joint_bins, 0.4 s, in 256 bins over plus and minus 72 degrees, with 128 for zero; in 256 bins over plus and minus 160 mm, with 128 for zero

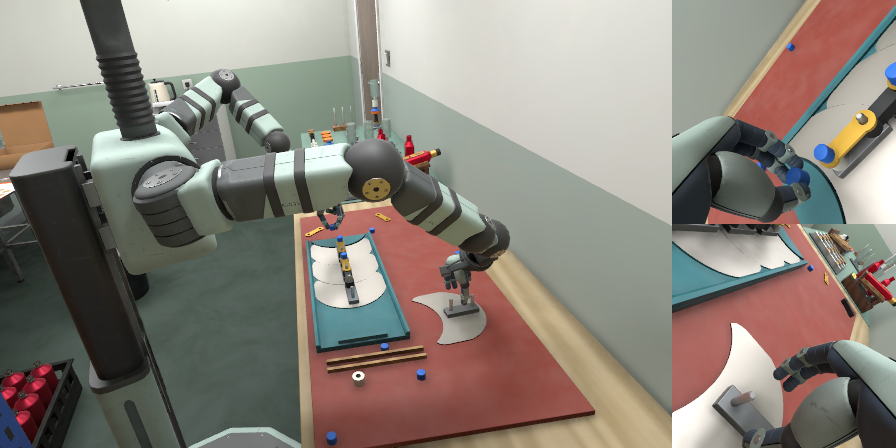R joints 102 29 13 61 -25 -43 -82, 577 -258 870, -1 0 -100, 28 96 0, 48, tips 12 9 105, 20 70 106, 5 70 106, -8 34 55. L joints 118 37 35 121 24 27 -43, 477 159 901, 0 0 -100, -94 35 0, 9, tips 12 -29 104, 21 -51 105, 5 -50 105, -9 -35 47. Torso joints 769. Base. Camera 39 -874 1434, 36 83 -43, 89 -44 -10

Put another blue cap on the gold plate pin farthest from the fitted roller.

128 128 128 128 128 128 128 154 128 128 128 128 128 128 128 128 128 128 128 128 124 95 143 130 149 136 170 0 128 128 128 128 127 128 128 128 128 128 127 128 128 128 128 128
